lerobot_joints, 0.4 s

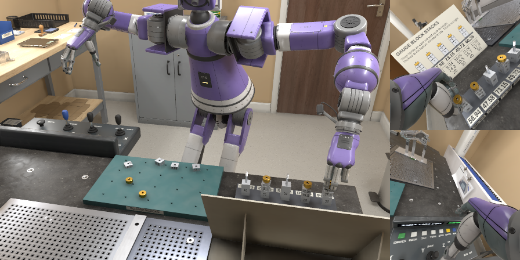R joints 115 97 -63 143 79 -90 62, 350 -332 272, 0 0 -100, 95 -30 0, 96, tips 15 -12 123, 21 106 124, 4 106 125, -13 107 122. L joints 76 108 -76 99 103 -29 -7, 372 566 99, 0 0 -100, -99 -10 0, 27, tips 15 -26 125, 23 -68 125, 6 -68 126, -10 -40 66. Torso joints 446. Camera 1225 640 695, -76 -44 -48, -50 87 -1
{"right_j1.pos": 115.1, "right_j2.pos": 97.0, "right_j3.pos": -62.8, "right_j4.pos": 143.1, "right_j5.pos": 79.3, "right_j6.pos": -89.8, "right_j7.pos": 61.8, "right_grip.pos": 100, "right_thumb_x.pos": 15.0, "right_thumb_y.pos": -12.0, "right_thumb_z.pos": 123.1, "right_index_x.pos": 21.1, "right_index_y.pos": 105.6, "right_index_z.pos": 124.2, "right_middle_x.pos": 4.0, "right_middle_y.pos": 106.3, "right_middle_z.pos": 125.3, "right_ring_x.pos": -12.5, "right_ring_y.pos": 106.7, "right_ring_z.pos": 121.6, "left_j1.pos": 76.4, "left_j2.pos": 107.8, "left_j3.pos": -76.5, "left_j4.pos": 98.7, "left_j5.pos": 102.7, "left_j6.pos": -29.2, "left_j7.pos": -7.0, "left_grip.pos": 28, "left_thumb_x.pos": 15.0, "left_thumb_y.pos": -25.5, "left_thumb_z.pos": 124.7, "left_index_x.pos": 23.4, "left_index_y.pos": -67.5, "left_index_z.pos": 125.5, "left_middle_x.pos": 6.3, "left_middle_y.pos": -67.6, "left_middle_z.pos": 125.6, "left_ring_x.pos": -9.8, "left_ring_y.pos": -40.0, "left_ring_z.pos": 65.8, "t1.pos": 445.9}

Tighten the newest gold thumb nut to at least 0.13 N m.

{"right_j1.pos": 115.2, "right_j2.pos": 97.0, "right_j3.pos": -62.7, "right_j4.pos": 143.0, "right_j5.pos": 79.4, "right_j6.pos": -89.8, "right_j7.pos": 61.7, "right_grip.pos": 100, "right_thumb_x.pos": 14.9, "right_thumb_y.pos": -12.0, "right_thumb_z.pos": 123.1, "right_index_x.pos": 21.1, "right_index_y.pos": 105.6, "right_index_z.pos": 124.3, "right_middle_x.pos": 3.9, "right_middle_y.pos": 106.3, "right_middle_z.pos": 125.3, "right_ring_x.pos": -12.6, "right_ring_y.pos": 106.7, "right_ring_z.pos": 121.6, "left_j1.pos": 69.8, "left_j2.pos": 108.4, "left_j3.pos": -70.5, "left_j4.pos": 108.4, "left_j5.pos": 62.1, "left_j6.pos": -36.5, "left_j7.pos": 55.6, "left_grip.pos": 28, "left_thumb_x.pos": 14.9, "left_thumb_y.pos": -24.7, "left_thumb_z.pos": 123.9, "left_index_x.pos": 23.4, "left_index_y.pos": -67.4, "left_index_z.pos": 125.5, "left_middle_x.pos": 6.3, "left_middle_y.pos": -67.6, "left_middle_z.pos": 125.7, "left_ring_x.pos": -9.8, "left_ring_y.pos": -40.0, "left_ring_z.pos": 65.6, "t1.pos": 445.9}
